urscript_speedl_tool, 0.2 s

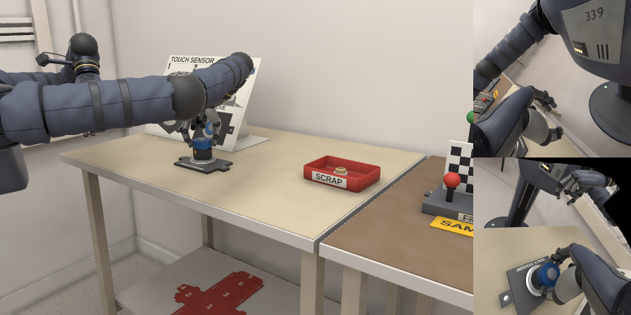R -102 293 1075, -1 100 0, -100 -1 5, 44, tips 16 16 124, 24 75 125, 6 75 125, -10 40 65, -21 39 59. L -378 235 1014, 0 100 0, -34 1 94, 39, tips 15 -20 125, 24 -74 126, 6 -74 125, -10 -40 66, -21 -39 60. Base. Camera 1209, -1 30 95, 100 3 0

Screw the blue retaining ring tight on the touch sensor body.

speedl(in_tool([0.000, 0.000, 0.000, 0.00, 0.00, 0.00]), a=5) # right
rq_move(182) # right
set_thumb([0.005, 0.083, -0.025]) # right
set_index([-0.007, -0.039, -0.008]) # right
set_middle([0.000, -0.037, -0.013]) # right
set_ring([0.000, 0.000, -0.005]) # right
set_little([0.001, 0.000, -0.007]) # right
speedl(in_tool([0.000, 0.000, 0.000, 0.00, 0.00, 0.00]), a=5) # left
rq_move(152) # left
set_thumb([0.000, 0.000, 0.000]) # left
set_index([0.000, 0.000, 0.000]) # left
set_middle([0.000, 0.000, 0.000]) # left
set_ring([0.000, 0.000, 0.000]) # left
set_little([0.000, 0.000, 0.000]) # left
set_base([0.000, 0.000, 0.00])
